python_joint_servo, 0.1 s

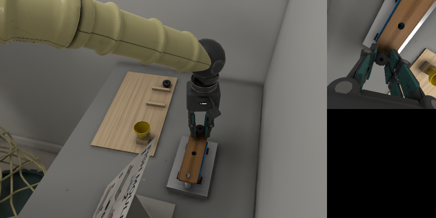R joints 123 14 28 78 142 56 124, 897 -159 98, 1 0 -100, -100 10 -1, 26. Torso joints 613. Camera 772 -684 711, 3 70 -71, 100 -7 -2
arm.servo_j([2.144, 0.247, 0.485, 1.353, 2.475, 0.978, 2.157])
arm.gripper.move(0.026)
torso.move(0.613)

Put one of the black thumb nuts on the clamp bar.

arm.servo_j([2.147, 0.247, 0.486, 1.355, 2.474, 0.980, 2.303])
arm.gripper.move(0.016)
